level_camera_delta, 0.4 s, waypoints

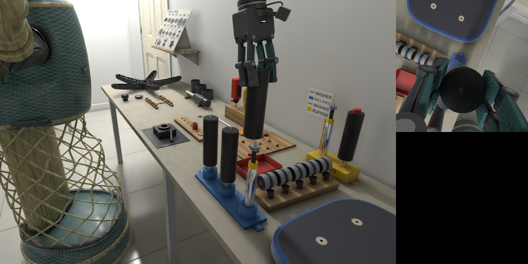R 140 148 634, 13 97 -20, -83 0 -55, 48. Base. Camera 561, 0 42 91, 100 0 0

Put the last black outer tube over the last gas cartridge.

R506628492500500500490 B500500500
